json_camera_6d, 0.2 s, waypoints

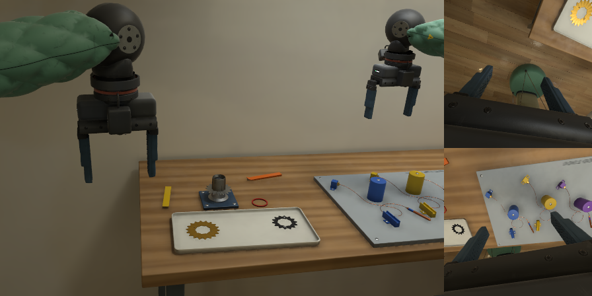R 426 -91 1071, -4 93 37, 95 -8 30, 110. L -161 36 663, -4 93 37, 95 -8 29, 86. Camera 521, 4 -93 -37
{"right": {"position": [0.426, -0.091, 1.071], "rotation": [-0.304, -0.366, 0.880, 0.952, -0.078, 0.296], "gripper": 0.110}, "left": {"position": [-0.161, 0.036, 0.663], "rotation": [-0.297, -0.365, 0.882, 0.954, -0.075, 0.290], "gripper": 0.086}}

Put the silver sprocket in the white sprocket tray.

{"right": {"position": [0.426, -0.091, 1.072], "rotation": [-0.305, -0.366, 0.879, 0.952, -0.078, 0.297], "gripper": 0.110}, "left": {"position": [-0.142, 0.028, 0.706], "rotation": [-0.280, -0.365, 0.888, 0.959, -0.069, 0.275], "gripper": 0.086}}
